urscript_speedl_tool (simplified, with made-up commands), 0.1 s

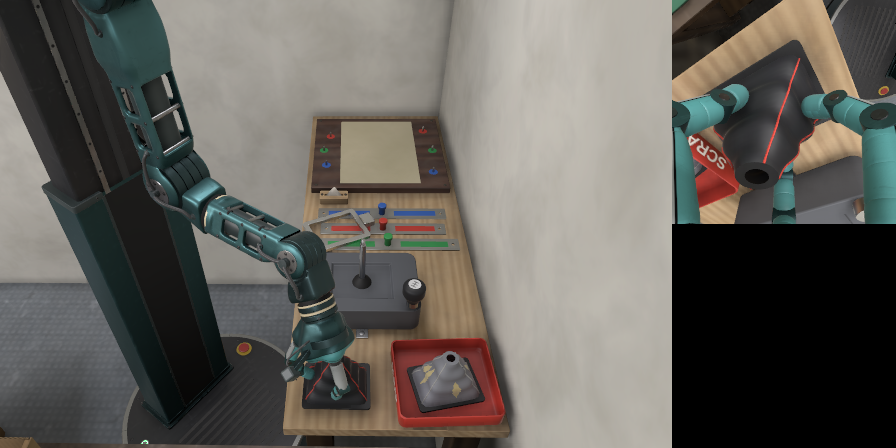R -30 827 524, 0 100 0, -47 0 88, 56, tips 0 -41 152, 22 13 149, -36 21 152. Base. Camera 883, -1 67 74, 100 1 0

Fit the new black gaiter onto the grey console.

speedl(in_tool([-0.024, 0.027, -0.165, 0.00, 0.00, 0.00]), a=5)
rq_move(184)
set_thumb([0.000, 0.000, 0.000])
set_index([0.000, 0.000, 0.000])
set_middle([0.000, 0.000, 0.000])
set_base([0.000, 0.000, 0.00])
